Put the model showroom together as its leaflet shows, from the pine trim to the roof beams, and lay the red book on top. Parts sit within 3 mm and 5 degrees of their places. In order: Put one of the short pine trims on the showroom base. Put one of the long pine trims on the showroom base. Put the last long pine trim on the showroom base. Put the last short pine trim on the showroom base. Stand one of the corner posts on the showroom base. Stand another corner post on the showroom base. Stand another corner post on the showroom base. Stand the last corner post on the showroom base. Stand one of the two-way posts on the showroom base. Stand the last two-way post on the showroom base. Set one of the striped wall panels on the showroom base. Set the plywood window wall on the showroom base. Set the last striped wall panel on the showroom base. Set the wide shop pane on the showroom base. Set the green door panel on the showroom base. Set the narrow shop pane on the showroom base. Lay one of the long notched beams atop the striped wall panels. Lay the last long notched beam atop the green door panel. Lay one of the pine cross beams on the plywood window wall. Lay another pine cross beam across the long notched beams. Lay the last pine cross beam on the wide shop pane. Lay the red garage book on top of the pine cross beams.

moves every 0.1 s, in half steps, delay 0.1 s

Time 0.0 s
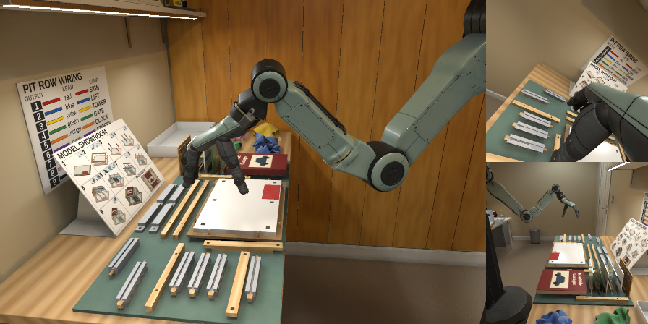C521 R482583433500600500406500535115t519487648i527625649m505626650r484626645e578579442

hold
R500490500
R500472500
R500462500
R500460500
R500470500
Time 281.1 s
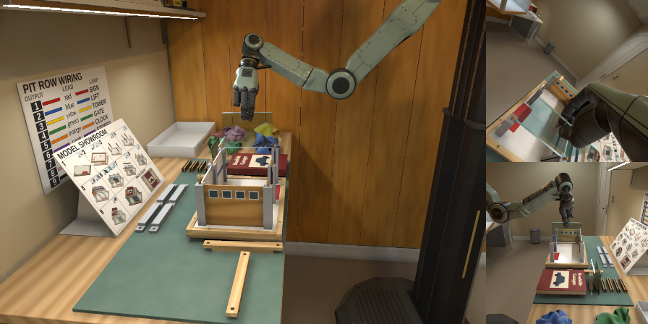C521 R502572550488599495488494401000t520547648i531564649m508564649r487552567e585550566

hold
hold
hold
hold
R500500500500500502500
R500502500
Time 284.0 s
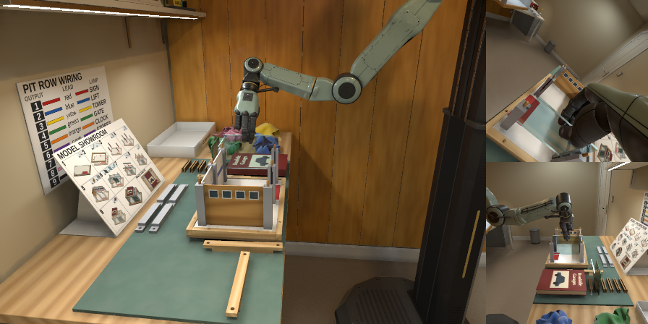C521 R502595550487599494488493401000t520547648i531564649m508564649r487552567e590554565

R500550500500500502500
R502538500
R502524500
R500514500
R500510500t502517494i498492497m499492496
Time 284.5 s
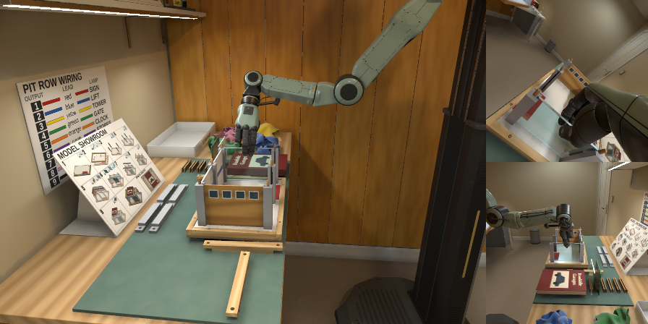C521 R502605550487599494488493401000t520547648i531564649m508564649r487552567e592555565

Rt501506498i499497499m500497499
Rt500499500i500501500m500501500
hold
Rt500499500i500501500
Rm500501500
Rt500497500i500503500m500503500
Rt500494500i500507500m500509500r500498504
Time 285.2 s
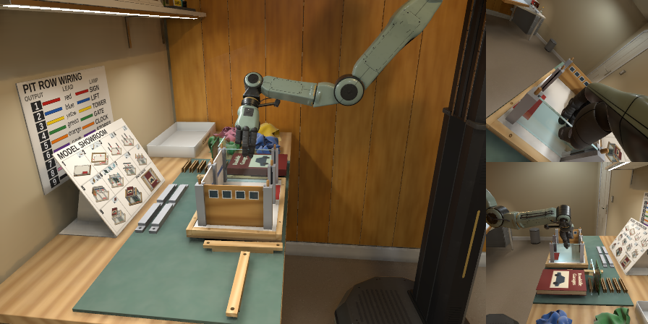C521 R502606550486599494488493401004t519544648i531567650m508567650r487552567e592555565

Rt500494500m500507500r500498506
Rt500497500r500499506
R500498500r500499507
R498488500i500501500r500499506
R498476502r500498505
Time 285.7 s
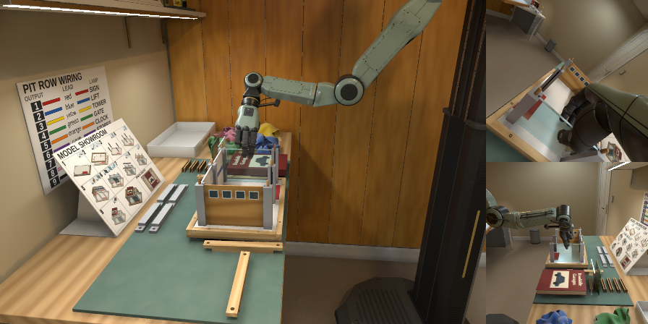C521 R502605550486599494488493401016t519539648i531573650m508574650r487549577e592555565

R496460506500504498500
R492452512500510498500i500499500m500498500
R485452523500520496500t500503500i500496500m500496500r500500501
R479460531502528494500m500497500
R476472539502532494500t500499500i500501500m500499500
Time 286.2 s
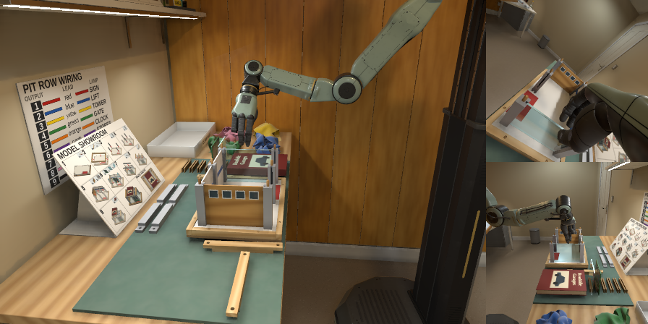C521 R499593555489599497474494404011t520541648i531571650m508570650r487548580e590553567

R474484541502534494500t500503499i500498499m500498499r500500499
R472492543502534494500t500499500i500499500m500499500r500501500
R472496541502536494500i500501500r500501500
R472500543502536494500t500504499i499499499m500498499r500500499
R472500543502536494500t501510498i499496499m499495498r500500496
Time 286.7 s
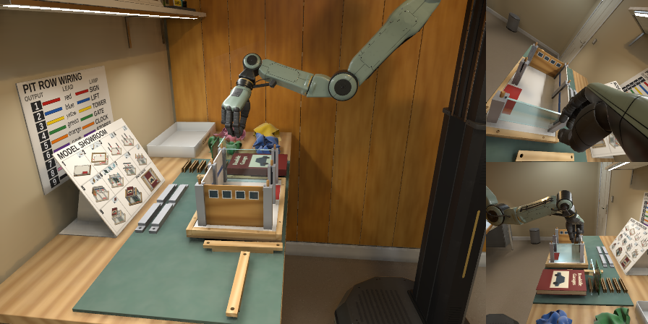C521 R491591567495600501443498418010t520541648i530571649m508569649r487549579e588551570

R472498543502536494500t501512497i499494499m499494498
R472498543502536494500r500500496
R472500541502534494500t499493502i501503501m501505502r500499504
R472500541502534494500t499491503
R472500543504536496500r500500504
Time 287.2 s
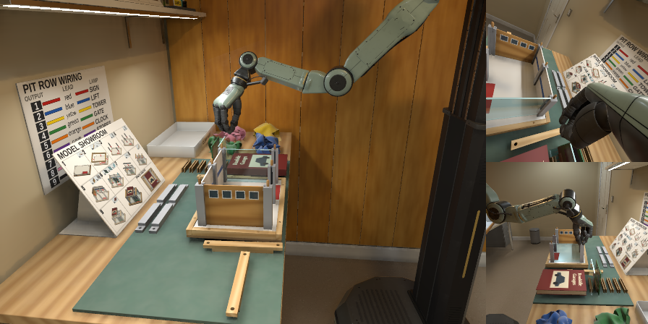C521 R483591578503600502419503441004t520545647i530569649m508568649r487548579e584547573

R472500545504536496500
R472500543502536494500
R472500543502536494500
R472498543504536494500
R472498543504536494500
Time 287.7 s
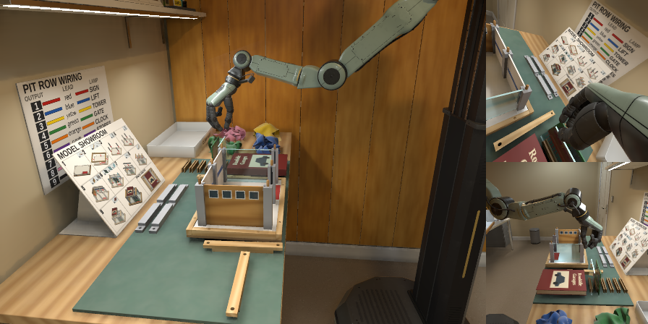C521 R476591591510600501404510473008t519542648i531570650m509570650r487548580e578541576

R472496543504536494500
R474494543502534494500
R474492541502534496500
R476494539504532496500
R479496529504524496500
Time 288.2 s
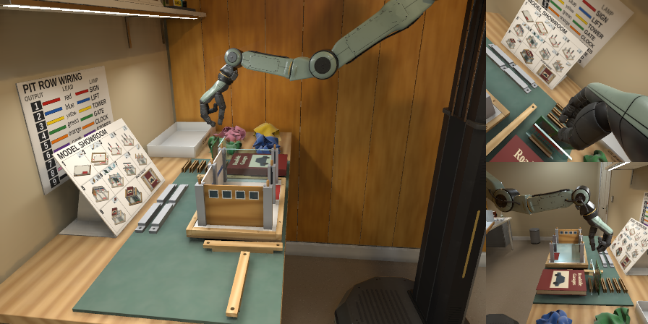C521 R469590603516599498401516506008t519542648i531570650m509570650r487548580e571532579

R487496519502516498500
R494498508502508498500
hold
hold
R500500500500500502500
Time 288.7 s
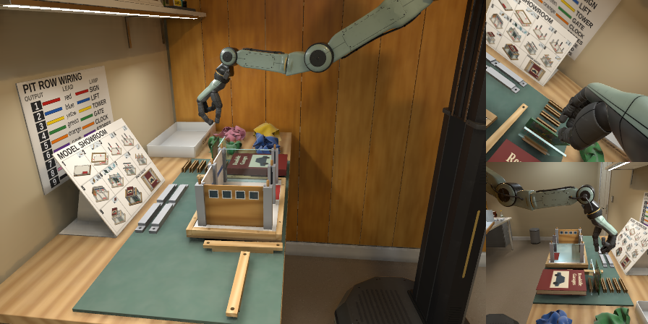C521 R467589605518598498403518513008t519542648i531570650m509570650r487548580e568528579

R500510500e502512500
R500526500e500526500
R500542498e500538500
R500546500e500540500
R500542500e500538500
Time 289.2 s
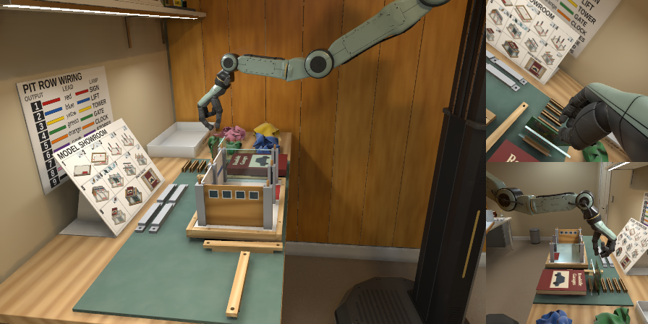C521 R467597605517599498402517513008t519542648i531570650m509570650r487548580e569535579

R500532500e498536500
R500516500e498528500
hold
hold
hold
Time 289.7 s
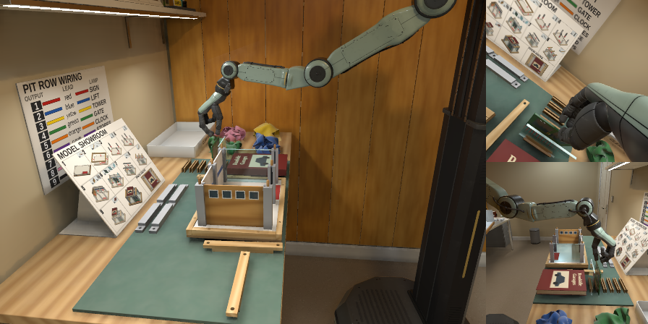C521 R467601605517599498402517513008t519542648i531570650m509570650r487548580e568541579

hold
R500508498
R500516498
R502520500
R502516500
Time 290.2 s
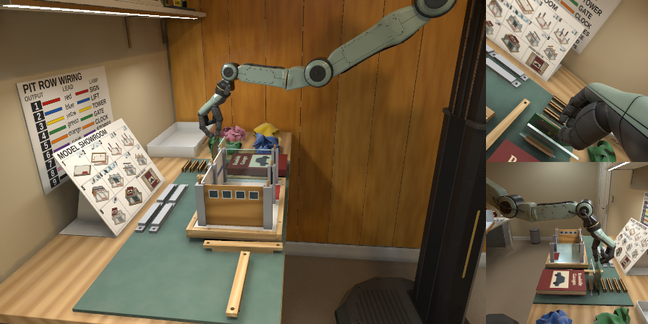C521 R467604605517599498402517513008t519542648i531570650m509570650r487548580e569541579

R500510500500502500500
hold
hold
hold
R500506500
R500514500
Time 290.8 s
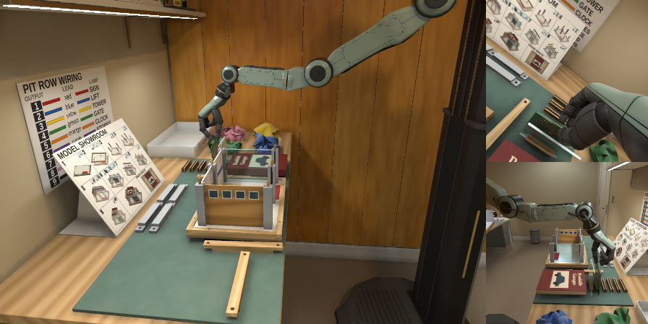C521 R467606605517599498403517514008t519542648i531570650m509570650r487548580e568541579

R498518498
R498520498
R500522500
R500520500500500500500
R500516500
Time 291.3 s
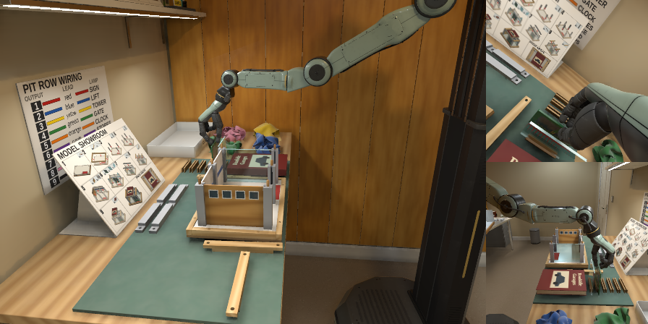C521 R467611605517598498403518514008t519542648i531570650m509570650r487548580e568539579

R500514500
hold
hold
R500500500t500502500i500499500m500498500
Rt500505500i500496500m500495500
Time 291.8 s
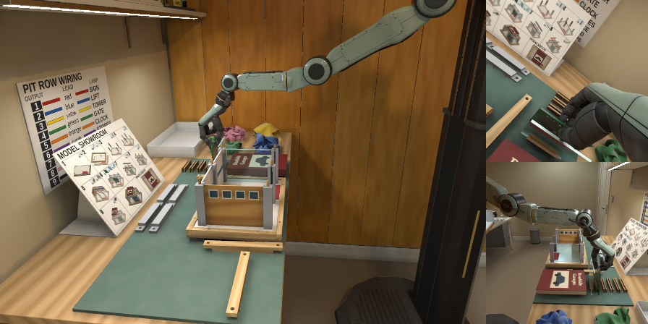C521 R467614605517598498403518514008t519542648i531570650m509570650r487548580e567539579

hold
Rt500504500i500496500m500495500
Rt500499500i500496500m499500500
R500496500500500506500t501506498i499498499m499497498
R502488500501500514500t502516494i498495497m499493496r500500497
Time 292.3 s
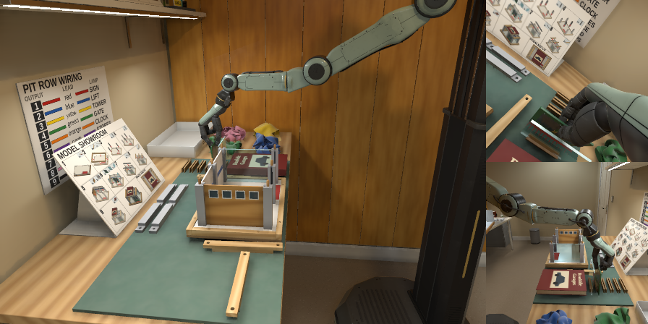C521 R466613605517599498402517514003t519544649i531565650m508566650r487548580e568541579

R506482500503500520500t503525491i498492496m499489495r500500496
R508476500505500522500t503525490i498489496m499488494
R506468498503500516500i498489496r500500496
R502462498t502522491
R498466500500500502500r500500497
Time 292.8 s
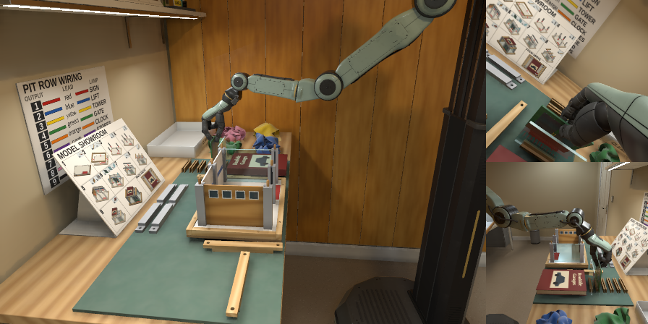C521 R467607605500600500401500514000t520548648i530566650m508565650r487548574e578553577

R498476502r500501497
R502488500
Rr500501497
hold
R500500500r500501497
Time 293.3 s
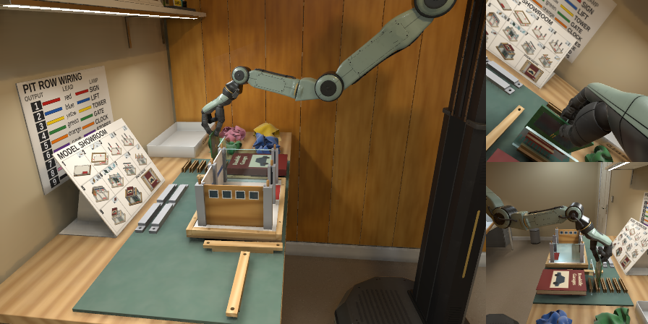C521 R467602605500600500401500514000t520548648i530566650m508565650r487550570e578553577

hold
hold
Rr500501499
R500498500
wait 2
R500496500
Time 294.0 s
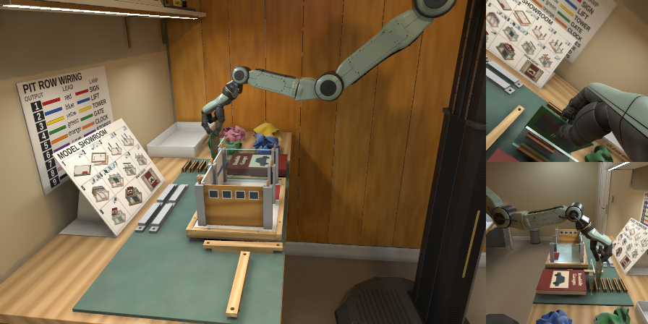C521 R467602605500600500401500514000t520548648i530566650m508565650r487551567e578553577

R500482500e500482500
R500464500e500464500
R500454500e500456500
R502454498e500458500
R500460500e500458500
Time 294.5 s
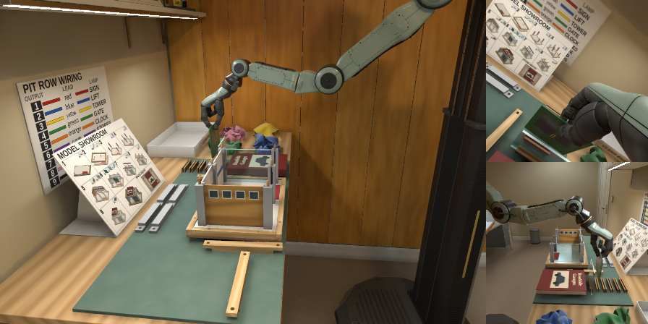C521 R467593605500600500401500514000t520548648i530566650m508565650r487551567e578545577

R500476500e500468500
hold
hold
hold
hold
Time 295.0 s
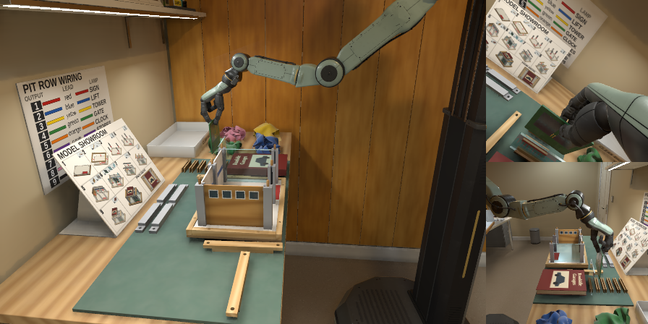C521 R467590605500600500401500514000t520548648i530566650m508565650r487551567e578541577

Rt501522491i498488495
R502490500
R502474498
R504454494
R506430492
R510416488
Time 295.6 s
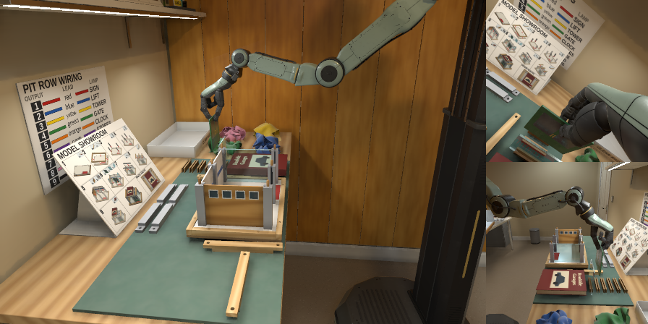C521 R467583604500600500401500514000t519548648i531565649m508565650r487551567e578541577

R513416479
R523432467
R536456448
R547478432
R553492422500498500500
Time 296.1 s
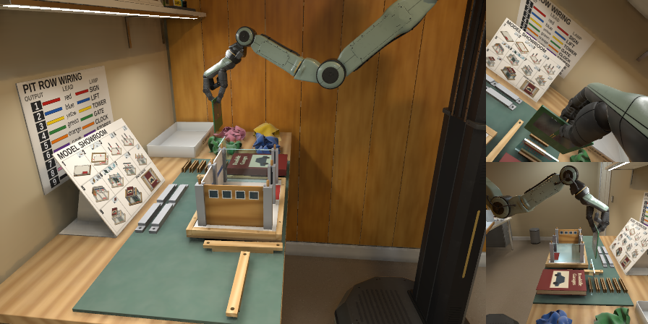C521 R474565595499600500401499514000t519548648i531565649m508565650r487551567e581545571

R557498418
R559502418
R559502418
R559502418
R559502416500498500500
